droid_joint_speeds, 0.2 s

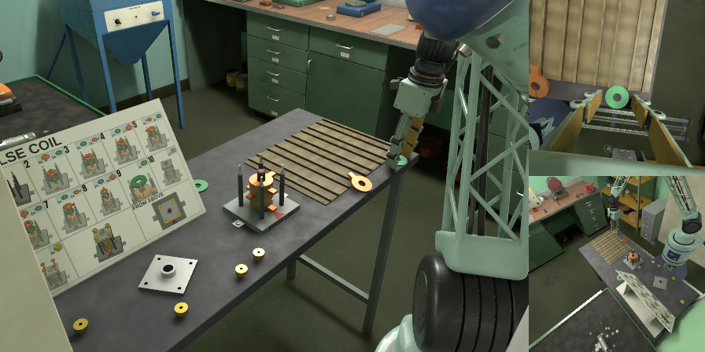R joints 69 32 113 10 32 -66, 311 -654 21, 11 -2 -99, -20 -98 0, 74. Torso joints 15. Base. Camera 57 509 693, 44 -71 -55, -85 -53 0

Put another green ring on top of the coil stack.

[0.00, 0.00, 0.00, 0.00, 0.01, 0.00, 0.74, 0.000, 0.000, 0.000, 0.00]
